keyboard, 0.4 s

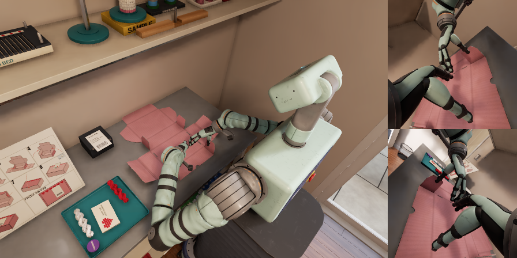R 126 928 760, -22 97 -6, -95 -22 -23, 81, tips 13 -10 103, 18 89 104, 3 85 106. L 47 929 685, 6 97 22, -27 23 -93, 81, tips 13 11 103, 18 -85 105, 4 -90 105. Base. Camera 1017, 8 73 68, 99 -10 0

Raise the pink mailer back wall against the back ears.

R> a33 f7 w12 i2 q7 l3 thumb -1 -1 1 L> a3 r5 s11 i1 e2 j5 x15 thumb 0 -12 1 index 0 13 2 middle 0 12 0
